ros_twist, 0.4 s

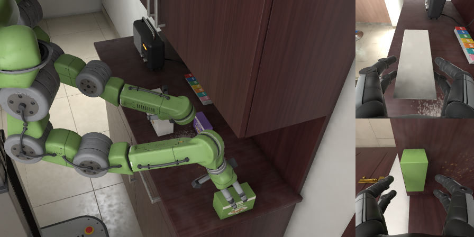R 579 -368 992, 42 1 -91, -2 100 0, 87, tips 18 -52 147, 18 51 147, -18 51 147, -18 -51 147. L 509 82 976, -1 79 -61, 100 1 0, 80, tips 18 50 147, 18 -46 147, -18 -46 147, -18 46 147. Camera 132 -980 1942, 29 69 -67, 93 -37 3

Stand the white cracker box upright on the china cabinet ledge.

right_twist: {linear: {x: -0.002, y: 0.001, z: 0.001}, angular: {x: 0.00, y: 0.00, z: 0.00}}
right_gripper: {position: 0.087}
right_thumb: {thumb_x: 0.000, thumb_y: 0.000, thumb_z: 0.000}
right_index: {index_x: 0.000, index_y: 0.000, index_z: 0.000}
right_middle: {middle_x: 0.000, middle_y: 0.000, middle_z: 0.000}
right_ring: {ring_x: 0.000, ring_y: 0.000, ring_z: 0.000}
left_twist: {linear: {x: -0.001, y: 0.003, z: -0.016}, angular: {x: 0.00, y: 0.00, z: 0.00}}
left_gripper: {position: 0.068}
left_thumb: {thumb_x: 0.000, thumb_y: -0.009, thumb_z: 0.000}
left_index: {index_x: 0.000, index_y: 0.013, index_z: 0.000}
left_middle: {middle_x: 0.000, middle_y: 0.013, middle_z: 0.000}
left_ring: {ring_x: 0.000, ring_y: -0.013, ring_z: 0.000}
